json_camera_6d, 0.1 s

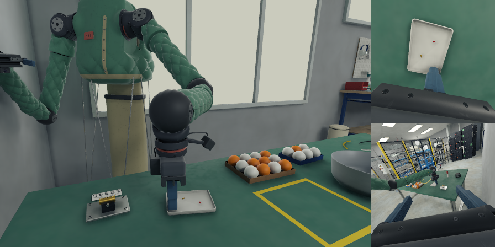R -612 -214 716, 84 25 -48, -53 23 -82, 110. L -29 178 453, 0 97 22, 12 22 -97, 0. Camera 295, 0 -97 -23
{"right": {"position": [-0.612, -0.214, 0.716], "rotation": [0.091, -0.940, -0.330, -0.529, 0.235, -0.816], "gripper": 0.110}, "left": {"position": [-0.029, 0.178, 0.453], "rotation": [0.993, -0.026, 0.119, 0.122, 0.222, -0.967], "gripper": 0.000}}

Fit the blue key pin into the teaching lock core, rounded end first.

{"right": {"position": [-0.612, -0.214, 0.716], "rotation": [0.091, -0.940, -0.329, -0.528, 0.234, -0.816], "gripper": 0.110}, "left": {"position": [-0.028, 0.179, 0.455], "rotation": [0.993, -0.026, 0.119, 0.122, 0.222, -0.967], "gripper": 0.000}}
